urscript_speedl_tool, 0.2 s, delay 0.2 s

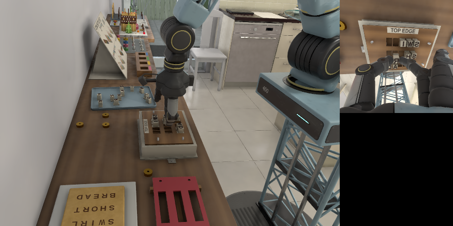R 26 445 781, -2 99 12, -13 -12 98, 13, tips 0 -19 175, 30 108 170, 0 16 177, -30 106 171. Base. Camera 545, 3 48 87, 100 -7 0

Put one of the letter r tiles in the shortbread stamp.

speedl(in_tool([0.001, -0.004, 0.027, 0.00, 0.00, 0.00]), a=5)
rq_move(255)
set_thumb([0.000, 0.000, 0.000])
set_index([0.000, 0.000, 0.000])
set_middle([0.000, 0.000, 0.000])
set_ring([0.000, 0.000, 0.000])
set_base([0.000, 0.000, 0.00])
